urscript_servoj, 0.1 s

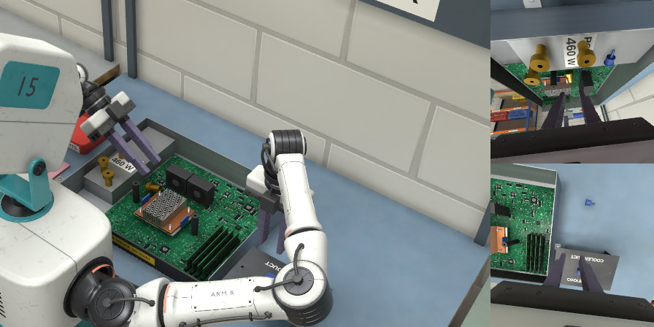R joints 123 59 -106 103 -70 99 -138, 428 -306 100, 0 0 -100, 3 -100 0, 34. L joints 112 53 -110 108 -44 44 132, 461 55 84, 9 -76 -64, 99 11 0, 34. Torso joints 218. Base. Camera -529 -819 1265, 64 40 -66, 58 -81 7
servoj([2.1549, 1.0263, -1.8424, 1.7956, -1.2258, 1.7300, -2.4138]) # right
rq_move(187) # right
servoj([1.9535, 0.9188, -1.9218, 1.8889, -0.7627, 0.7599, 2.3094]) # left
rq_move(187) # left
set_torso([0.218])
set_base([0.000, 0.000, 0.0000])

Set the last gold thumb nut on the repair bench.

servoj([1.9205, 0.9202, -1.9354, 1.8985, -0.7811, 0.7291, 2.2918]) # left
set_base([0.000, 0.000, -0.0001])
